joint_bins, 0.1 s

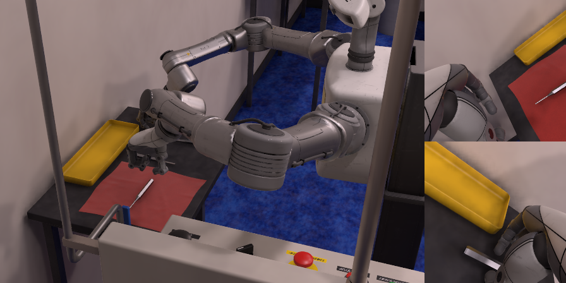R joints 67 51 -67 92 -133 70 -111, 692 -176 4, 0 0 -100, 99 -14 0, 14, tips 16 29 123, 18 72 124, 7 47 80, -10 44 71. L joints 109 96 -103 123 -99 53 -131, 518 307 201, 0 0 -100, -99 10 -1, 11, tips 17 -32 123, 18 -70 124, 7 -47 80, -11 -43 71. Torso joints 630. Base. Camera 49 1444 1067, 22 -81 -54, -96 -26 1

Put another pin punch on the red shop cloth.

128 128 128 129 128 128 129 15 128 129 128 128 127 128 128 128 128 128 128 128 128 128 128 128 128 128 128 26 128 128 128 128 128 128 128 128 128 128 128 128 128 128 128 128
